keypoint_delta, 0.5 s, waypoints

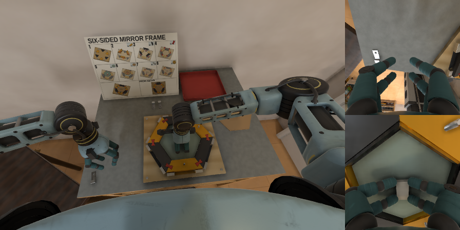R 35 575 218, 1 100 1, -9 -1 100, 17, tips 18 -17 107, 19 16 107, -19 17 108, -19 -16 108. L -240 507 118, 9 96 -26, 95 0 31, 27, tips 19 22 131, 19 -21 131, -19 -21 131, -19 22 131. Base. Head -5 58. Camera 587, 0 85 53, 100 0 0

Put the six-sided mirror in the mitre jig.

R500496500501501488499501511t500494500i500506500m500506501r500494500 L500500500500500500500500500t500500500i500500500m500500500r500500500 B500500500
